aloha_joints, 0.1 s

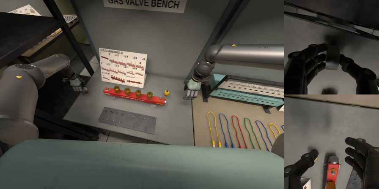R joints 106 47 -125 103 -65 7 -37, 517 -293 178, -1 1 -100, -100 -2 1, 56, tips 0 -37 145, 23 36 147, 0 36 147, -23 36 147. L joints 79 40 -120 35 -59 24 -85, 603 540 59, 1 0 -100, 100 1 1, 20, tips 0 20 145, 23 -17 146, 0 -17 146, -23 -18 146. Torso joints 894. Base. Head 2 57. Camera 126 4 747, 54 2 -84, 4 -100 0
[1.385, 0.700, -2.094, 0.610, -1.032, 0.421, -1.490, 0.16, 0.000, 0.020, 0.145, 0.023, -0.017, 0.146, 0.000, -0.017, 0.146, -0.023, -0.018, 0.146, 1.859, 0.814, -2.185, 1.790, -1.132, 0.118, -0.647, 0.44, 0.000, -0.037, 0.145, 0.023, 0.036, 0.147, 0.000, 0.036, 0.147, -0.023, 0.036, 0.147, 0.894, 0.000, 0.000, 0.000, 0.043, 0.995]

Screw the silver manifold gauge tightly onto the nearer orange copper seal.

[1.391, 0.707, -2.088, 0.621, -1.040, 0.413, -1.483, 0.03, 0.000, -0.010, 0.129, 0.023, -0.001, 0.141, 0.000, -0.003, 0.141, -0.023, -0.002, 0.141, 1.859, 0.815, -2.185, 1.792, -1.133, 0.118, -0.647, 0.44, 0.000, -0.038, 0.145, 0.023, 0.036, 0.146, 0.000, 0.037, 0.147, -0.023, 0.036, 0.147, 0.894, 0.000, 0.000, 0.000, 0.044, 0.995]
